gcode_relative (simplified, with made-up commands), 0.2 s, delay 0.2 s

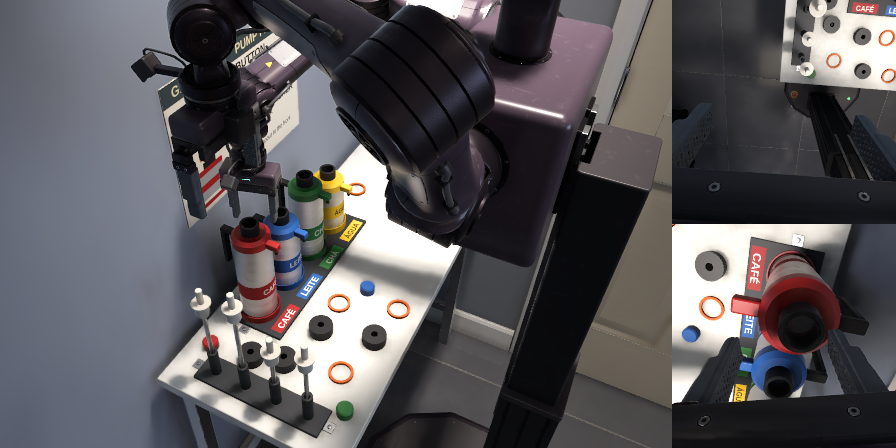R 503 29 306, 0 0 -100, 96 28 0, 68. L 334 295 635, 0 0 -100, 0 -100 0, 110. Base. Camera -79 767 1111, 35 -65 -67, -88 -47 0

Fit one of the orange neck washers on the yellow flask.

T1 G91 G1 X-36.6 Y-15.2 Z-16.2 A0.0 B-0.2 C-8.0 S68.2
T2 G91 G1 X-0.4 Y-0.3 Z0.2
